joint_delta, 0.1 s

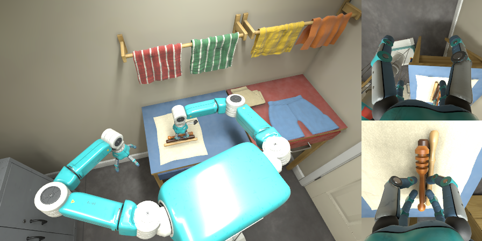R joints 77 24 -69 89 -103 91 138, 442 -32 859, 0 -1 -100, -50 86 -1, 29, tips 0 -21 123, 21 0 122, 0 21 122, -22 0 122. L joints 86 77 -82 118 -82 79 93, 405 300 939, -1 0 -100, 82 57 -1, 126, tips 0 73 123, 73 0 123, 0 -73 123, -73 0 123. Torso joints 409. Base. Camera -92 181 1868, 52 -21 -83, -44 -90 -5

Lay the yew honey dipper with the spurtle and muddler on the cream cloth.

R497494498505503502508485t500503499i496500499m501496498r503500499
